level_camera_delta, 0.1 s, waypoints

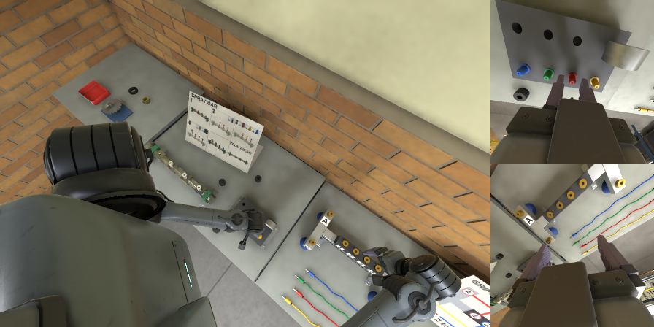R 429 735 -45, 0 100 0, 38 0 -92, 94. L 29 971 103, 0 100 0, 78 0 -63, 32. Base. Camera 1046, 0 91 40, 100 0 0

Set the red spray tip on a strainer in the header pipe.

R500500500 L500516500500501500500 B501500500
